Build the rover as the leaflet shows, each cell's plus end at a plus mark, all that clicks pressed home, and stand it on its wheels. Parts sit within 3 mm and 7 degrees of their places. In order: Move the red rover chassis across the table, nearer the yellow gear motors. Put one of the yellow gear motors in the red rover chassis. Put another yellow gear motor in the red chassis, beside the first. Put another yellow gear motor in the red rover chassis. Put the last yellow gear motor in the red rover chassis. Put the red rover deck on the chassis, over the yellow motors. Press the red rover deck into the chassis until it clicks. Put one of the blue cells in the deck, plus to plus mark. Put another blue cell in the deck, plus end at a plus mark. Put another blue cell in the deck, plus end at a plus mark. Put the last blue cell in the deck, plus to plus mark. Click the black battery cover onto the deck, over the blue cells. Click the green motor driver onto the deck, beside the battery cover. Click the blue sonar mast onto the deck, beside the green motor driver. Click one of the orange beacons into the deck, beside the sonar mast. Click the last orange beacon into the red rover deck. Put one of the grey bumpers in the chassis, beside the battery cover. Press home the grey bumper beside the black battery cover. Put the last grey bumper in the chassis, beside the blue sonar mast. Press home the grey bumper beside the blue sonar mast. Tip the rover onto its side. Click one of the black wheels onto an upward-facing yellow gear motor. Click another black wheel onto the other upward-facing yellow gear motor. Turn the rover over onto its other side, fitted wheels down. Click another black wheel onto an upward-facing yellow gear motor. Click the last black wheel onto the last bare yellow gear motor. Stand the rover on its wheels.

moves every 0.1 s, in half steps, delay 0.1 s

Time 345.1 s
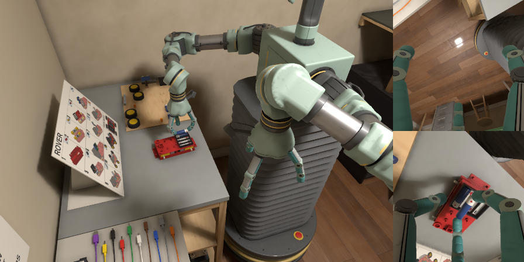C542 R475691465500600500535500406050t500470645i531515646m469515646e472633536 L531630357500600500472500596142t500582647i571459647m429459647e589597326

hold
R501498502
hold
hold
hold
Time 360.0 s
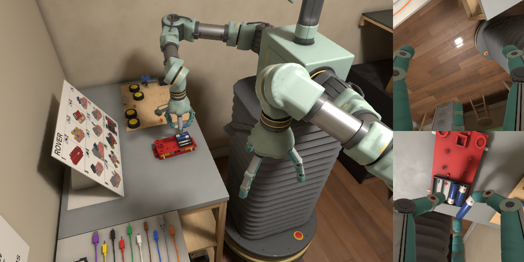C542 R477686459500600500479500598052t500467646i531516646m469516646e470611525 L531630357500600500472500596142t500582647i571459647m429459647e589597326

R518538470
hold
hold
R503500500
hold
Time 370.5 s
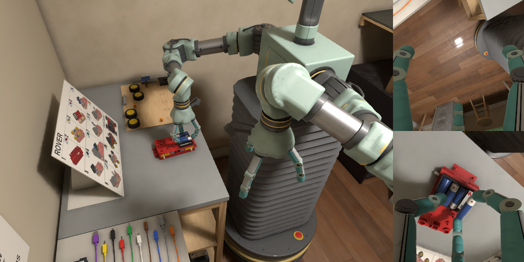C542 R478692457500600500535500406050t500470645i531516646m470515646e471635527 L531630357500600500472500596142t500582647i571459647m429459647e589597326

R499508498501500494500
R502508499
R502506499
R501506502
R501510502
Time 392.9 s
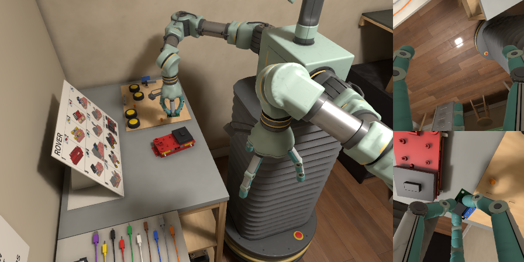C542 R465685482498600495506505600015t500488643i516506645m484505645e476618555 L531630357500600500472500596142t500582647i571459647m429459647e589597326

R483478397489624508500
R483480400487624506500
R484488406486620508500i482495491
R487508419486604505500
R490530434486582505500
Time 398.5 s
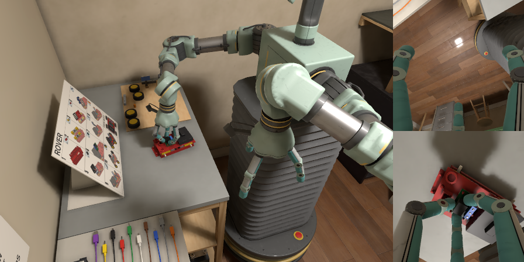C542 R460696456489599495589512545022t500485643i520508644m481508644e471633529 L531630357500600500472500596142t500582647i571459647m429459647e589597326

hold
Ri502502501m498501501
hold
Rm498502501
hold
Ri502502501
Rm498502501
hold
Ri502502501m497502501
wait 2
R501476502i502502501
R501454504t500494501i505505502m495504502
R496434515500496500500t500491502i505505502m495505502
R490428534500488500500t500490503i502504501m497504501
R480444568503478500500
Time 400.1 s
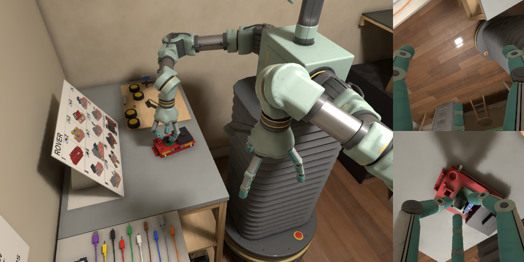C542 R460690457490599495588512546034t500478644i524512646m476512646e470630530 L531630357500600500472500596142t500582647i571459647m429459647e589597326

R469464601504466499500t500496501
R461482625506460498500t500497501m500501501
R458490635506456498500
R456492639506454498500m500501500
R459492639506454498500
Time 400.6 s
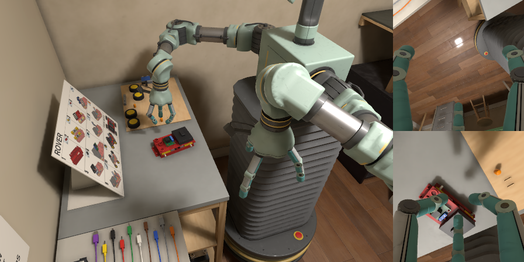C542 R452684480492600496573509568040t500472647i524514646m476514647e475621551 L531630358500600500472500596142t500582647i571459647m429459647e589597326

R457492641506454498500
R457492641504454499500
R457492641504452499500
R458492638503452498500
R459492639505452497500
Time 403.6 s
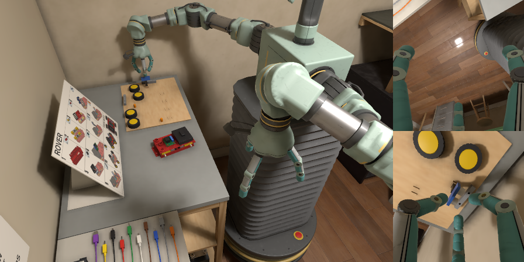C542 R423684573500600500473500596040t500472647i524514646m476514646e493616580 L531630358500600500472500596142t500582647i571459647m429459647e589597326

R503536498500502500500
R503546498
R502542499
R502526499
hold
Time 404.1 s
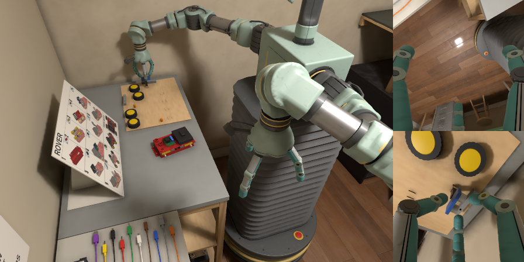C542 R423691573500600500474500597040t500472647i524514646m476514646e493619580 L531630358500600500472500596142t500582647i571459647m429459647e589597326

hold
Rt500504500i497499500m503498500
Rt500511500i491495500m510494500
Rt500503499i497498499m504498499
Rt500502500i499499500m502499500
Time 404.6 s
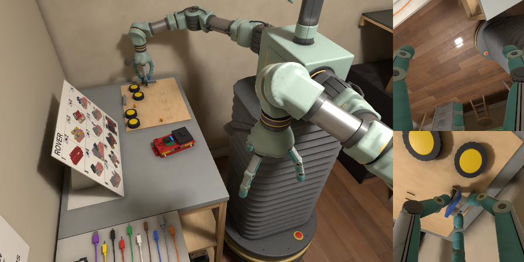C542 R423692573500600500474500597027t500478647i519511646m481511646e493620580 L531630358500600500472500596142t500582647i571459647m429459647e589597326

Ri497498500
Rt500499500i497499501m499500501
Rt500499500i497498500
Rt500503499i499499499m502499499
Rt500507498i495497497m507496497
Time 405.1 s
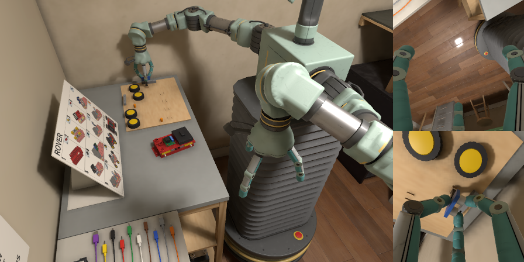C542 R423692573500600500474500597027t500477647i517510646m481511647e493620580 L531630358500600500472500596142t500582647i571459647m429459647e589597326

Rt500508497i493496496m509495496
Ri494496497m507495497
Ri496495498m503496499
Rt500506498
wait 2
R503480500t500511496i493492496m507493496
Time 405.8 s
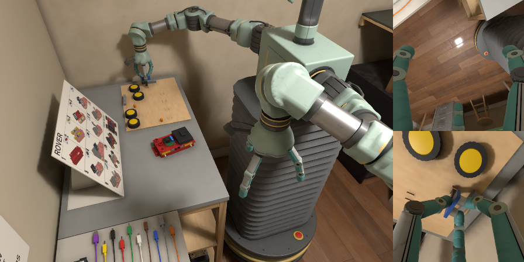C542 R423692573500600500474500597020t500479646i513509645m486510645e493620580 L531630358500600500472500596142t500582647i571459647m429459647e589597326

R503460498t500515493i488489492m512490492
R505438487498494501500t500515493i488488492
R510428469500486500500t500517492m509491494
R519440433500470500500i495489496m504491497
R528458397500456500500t500517492i497489496m501491498
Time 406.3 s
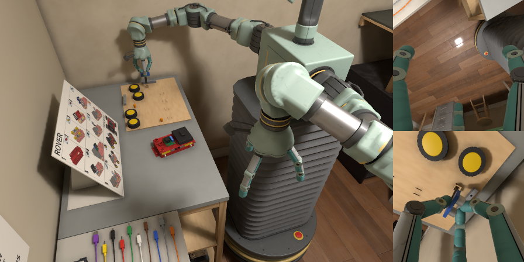C542 R424682569500600500468500595012t500480646i507508642m492508642e494615581 L531630358500600500472500596142t500582647i571459647m429459647e589597326

R533476371500446500500t500516493i492492494m508492495
R537484359500442500500
R538486353500440500500
R538488353500438500500
R538488353499438498500
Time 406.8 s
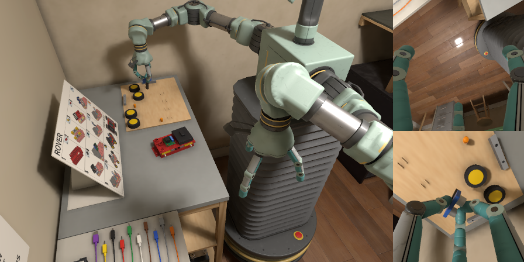C542 R430679542500600500435499576011t500480646i506508642m494508642e491612578 L531630358500600500472500596142t500582647i571459647m429459647e589597326

R538488353499438498500
R538488353499438498500
R539488355500438500500
R539488355498438501500
R539488355498438501500
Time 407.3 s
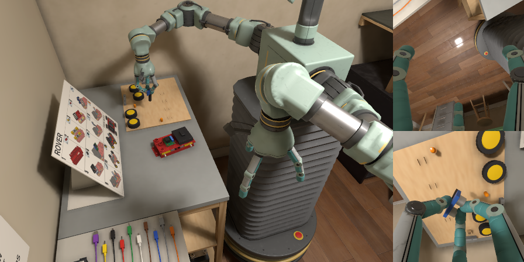C542 R437677513500600500409500542011t500480647i506508642m494508642e483610566 L531630358500600500472500596142t500582647i571459647m429459647e589597326

R538488353497438500500
R538488353499438498500
R538488353499438498500
R537490356500438500500
R537490356500438500500
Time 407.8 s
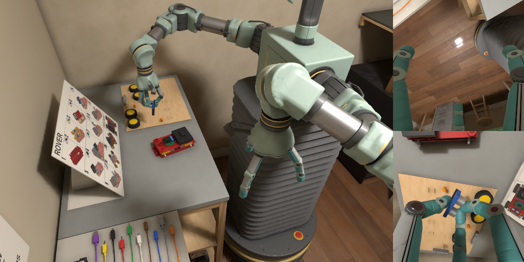C542 R444675484500600500400500501011t500480647i506508642m494508642e475607547 L531630357500600500472500596142t500582647i571459647m429459647e589597326

R537490356500438500500
R537494356498436501500
R536502364498438501500
R528524394498452501500
R520544432
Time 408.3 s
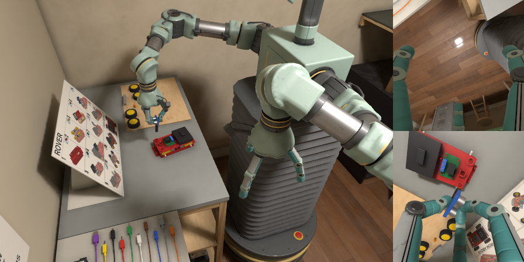C542 R450675458500600500407500463011t500480647i506508642m494508642e471605527 L531630357500600500472500596142t500582647i571459647m429459647e589597326

R511542467
hold
R503508498499498498500
hold
hold
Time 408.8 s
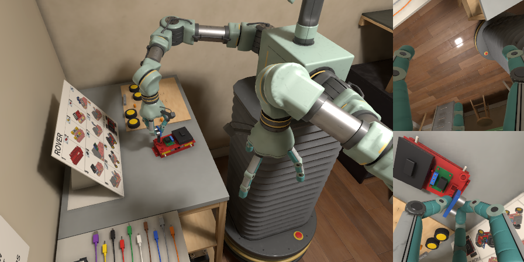C542 R451681452500600500411500455011t500480647i506508642m494508642e470609519 L531630358500600500472500596142t500582647i571459647m429459647e589597326

R501498502498500501500
hold
hold
hold
hold
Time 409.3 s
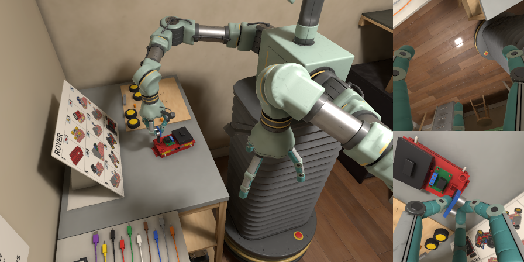C542 R451681452500600499411500455011t500480647i506508642m494508642e470609519 L531630357500600500472500596142t500582647i571459647m429459647e589597326

hold
R501496504
R502496506
hold
hold
R502498503
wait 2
R501502502505500494500
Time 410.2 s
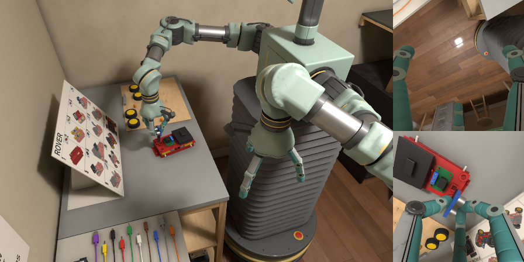C542 R451681452500600499411500455011t500480647i506508642m494508642e470609520 L531630357500600500472500596142t500582647i571459647m429459647e589597326

R500504500512500486500
R499508498517500483500
R499508498519502482500
R500506500512502486500
R501504502
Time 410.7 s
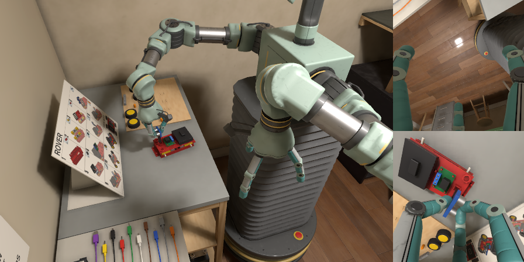C542 R451683452510599509411513456011t500480647i506508642m494508642e470609511 L531630357500600500472500596142t500582647i571459647m429459647e589597326

R502508503
R502512503
R502512503
hold
hold
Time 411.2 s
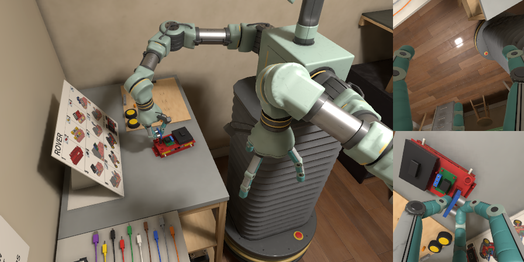C542 R451685452512599510411515456011t500480647i506508642m494508642e470611511 L531630357500600500472500596142t500582647i571459647m429459647e589597326

hold
hold
R502504503t500518491i490490493m510490493
R501510502t500522488i486488489m513488489
R501516502i486487489m514488489
R501518502
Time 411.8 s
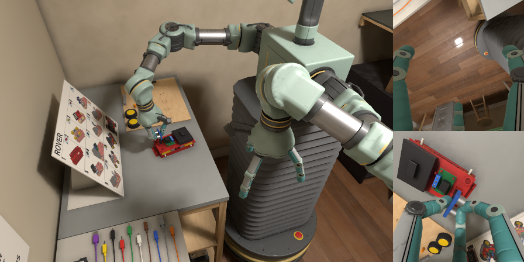C542 R451687452512599510411515457010t500480646i506508642m494508642e470612510 L531630357500600500472500596142t500582647i571459647m429459647e589597326

R501520502t500522488
R502522503t500523488i485487488m514487488
R501522504t500523487i484486487m515486487
Rt500524486i483485486m516486486
R501520504t500525486i483485485m517486486
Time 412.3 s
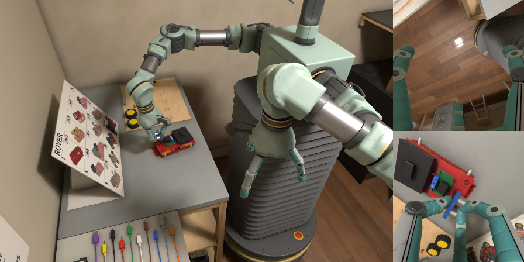C542 R451688452512599509411514457010t500480646i505508641m495508641e470613510 L532630357500600500472500596142t500582647i571459647m429459647e589597326

Rt500527485i480484483m519484484
Rt500530482i478483480m521483480
Rm522483480
R502516506
R502510506i477483479
R502500506
R502492506
R501486504
R502484503
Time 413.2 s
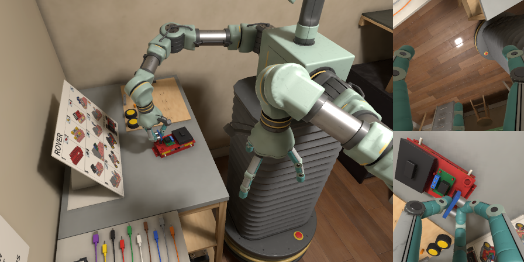C542 R451687452512599510411515457009t500481646i505508641m495508641e470613510 L531630357500600500472500596142t500582647i571459647m429459647e588597326

hold
hold
hold
hold
Ri478483480m521483480
hold
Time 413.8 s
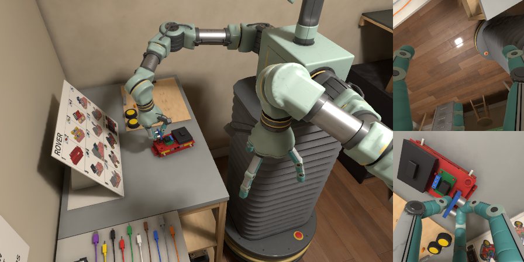C542 R451686452511599510411514456009t500481646i505508641m495508641e470611511 L531630357500600500472500596142t500582647i571459647m429459647e589597326

R501502502
R502506503t500529483i478484481m521484481
R502506503t500521489i486488489m513489489
R502504503t500506497i503498500m497498500
Rt500494500i516505505m484506505
Rt500492501i518507506m482506506
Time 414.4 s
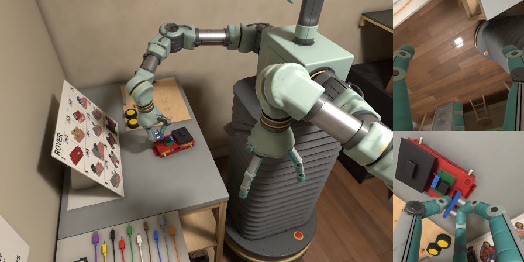C542 R451687452511599510411514457013t500480646i507509641m493509642e470612510 L531630357500600500472500596142t500582647i571459647m429459647e589597326

Rt500493501i519506505m482506505
Rt500497501i510502502m492502502
Ri502500500m498500500
Ri498499500m501499500
Rt500501500
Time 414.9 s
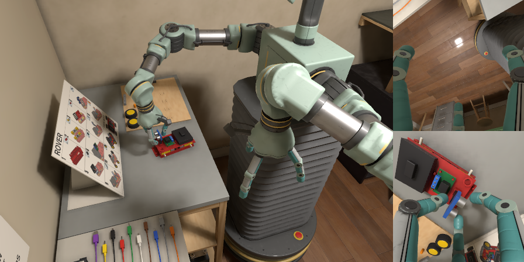C542 R451687452511599510411515457040t500473647i525514647m476514647e470612510 L531630357500600500472500596142t500582647i571459647m429459647e589597326

hold
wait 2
R501476502
R501452504t500505500i496497500m504497500
R500428507t500506500i495497500m505497500
R501420519501508502500t500505500i495497500m505497500
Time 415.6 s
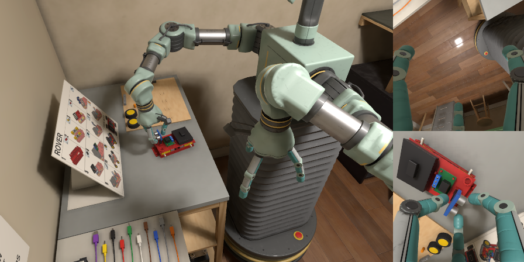C542 R451684452511599510411514457033t500476647i522512647m478512647e470609511 L531630357500600500472500596142t500582647i571459647m429459647e589597326

R503438552502536506500t500505498i494497497m506497497
R502462589501566512500t500511495i486492493m514492493
R501488622500592514500t500500501i499500500m501500500
R501498636499604516500t500496502i504502502
R500506642499608516500e520524653
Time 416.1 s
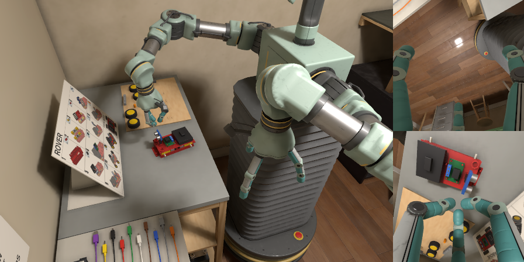C542 R451675465508599507401509490015t500484646i513507644m487508644e471604530 L531630357500600500472500596142t500582647i571459647m429459647e589597326

R502508641498610514500
R503518635496612512500i501501501
R501528626494608512500
R502552599496582508500
R501572570
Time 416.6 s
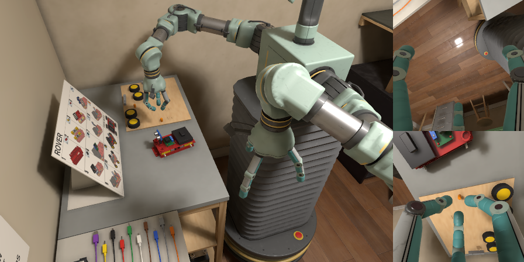C542 R451678491502600501419501559024t500480647i518510647m483510646e478611557 L532630357500600500472500596142t500582647i571459647m429459647e589597326

R503584539
R501580519
R502556506
hold
R503510500
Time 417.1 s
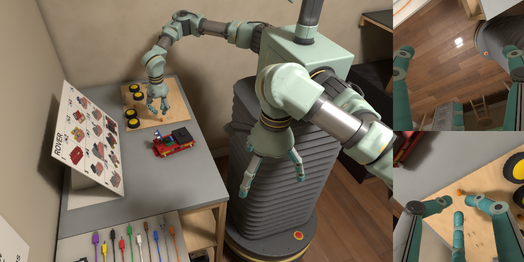C542 R451693498501600500429500570024t500480647i517510647m483510646e479619561 L531630357500600500472500596142t500582647i571459647m429459647e589597326

hold
hold
hold
R501518502498502501500
R498536501
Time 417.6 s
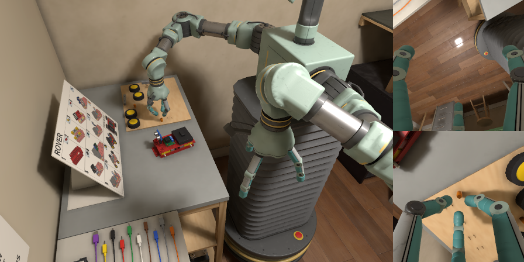C542 R451694498500600500429500570024t500480647i517510647m483510646e479619561 L531630357500600500472500596142t500582647i571459647m429459647e589597326

R498548501
R498544501
R500530500
hold
hold
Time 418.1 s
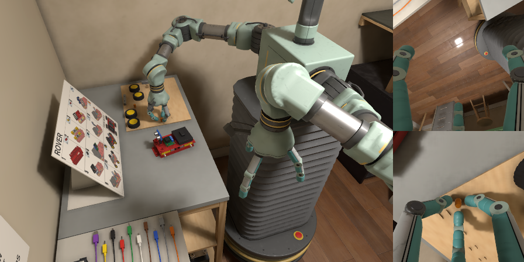C542 R450702498500600500429500571024t500480647i517510647m483510646e479624560 L531630357500600500472500596142t500582647i571459647m429459647e589597326

Rt500504500i496498500m503498500
Rt500505500i495497500
Rt500505500i495497500m504498500
Rt500505500i495497500m504498500
Rt500505500i495497500m504498500
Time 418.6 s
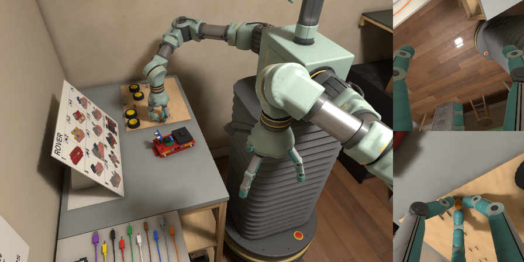C542 R450702498500600500429500571013t500486647i512507647m487508646e479624560 L531630357500600500472500596142t500582647i571459647m429459647e589597326

Rt500505500i495497500m504497500
Rt500501500i498499499m501499500
Rt500504497i494496496m505497497
Rt500507495i490494493m509495494
Rt500509495i489493493m511494493
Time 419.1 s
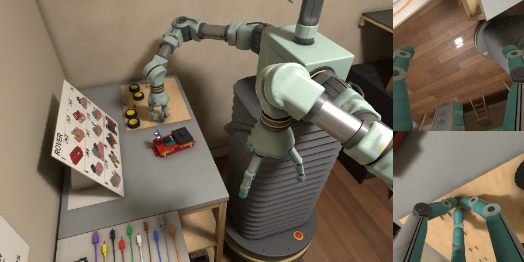C542 R450702498500600500429500571008t500488646i509506647m489506646e479624560 L531630357500600500472500596142t500582647i571459647m429459647e589597326

hold
hold
R501480502t500512494i485491490m515492491
R503462498500504500500t500514493i482490488m517490489
R500444476500524500500
